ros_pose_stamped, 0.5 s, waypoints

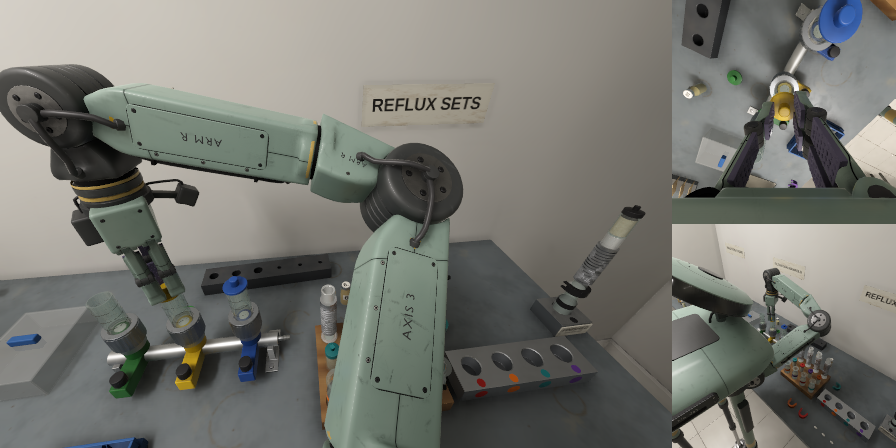R 541 231 1064, 0 0 -100, -84 -54 0, 23. Base. Camera 245 -7 1353, 83 -7 -55, -8 -100 0
pose: {position: {x: 0.5408, y: 0.2309, z: 1.0639}, orientation: {x: 0.877, y: -0.480, z: 0.001, w: 0.001}}
gripper: {position: 0.0227}
base: {forward: 0.0000, left: 0.0000, turn_left: 0.000}

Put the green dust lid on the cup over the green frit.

pose: {position: {x: 0.5890, y: 0.2288, z: 1.0826}, orientation: {x: 0.877, y: -0.480, z: 0.001, w: 0.000}}
gripper: {position: 0.0356}
base: {forward: 0.0000, left: 0.0001, turn_left: 0.000}
